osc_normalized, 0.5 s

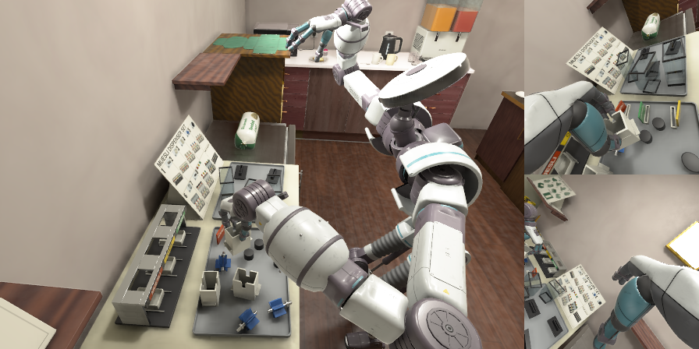R 462 -306 566, 48 -1 -88, 78 46 42, 119, tips 21 -14 152, 30 130 154, 6 130 155. L 661 283 168, 2 -1 -100, -68 74 -2, 39, tips 21 -28 153, 34 -86 154, 9 -88 154. Base. Camera 535 927 867, 6 -80 -59, -100 -8 1

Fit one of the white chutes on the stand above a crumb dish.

[0.000, 0.000, 0.000, 0.000, 0.000, 0.000, -1.00, 0.000, 0.000, 0.000, 0.000, 0.000, 0.000, 0.000, 0.000, 0.000, 0.618, -0.194, 0.243, -0.005, -0.071, 0.541, 0.59, 0.000, 0.000, 0.000, 0.000, 0.000, 0.000, 0.000, 0.000, 0.000, 0.000, 0.000, 0.000]
